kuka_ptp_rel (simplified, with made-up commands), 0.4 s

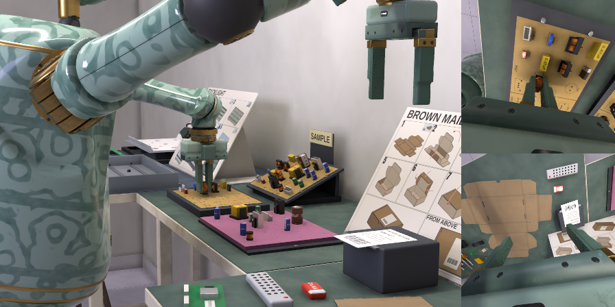R joints 139 58 -109 78 -126 138 147, 507 -425 323, 0 0 -100, 0 100 0, 110. L joints 102 75 -105 110 112 -92 -22, 439 399 41, 0 0 -100, 100 9 0, 12. Torso joints 265. Base. Camera 26 -1262 374, 28 95 -14, 96 -28 0

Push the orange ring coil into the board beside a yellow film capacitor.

R: PTP_REL {A1 -0.04, A2 -0.16, A3 0.01, A4 -0.14, A5 0.01, A6 0.01, A7 0.00}
L: PTP_REL {A1 -1.33, A2 -0.35, A3 -0.22, A4 -0.57, A5 -1.39, A6 1.73, A7 -0.73}
L: GRIP(0.4)
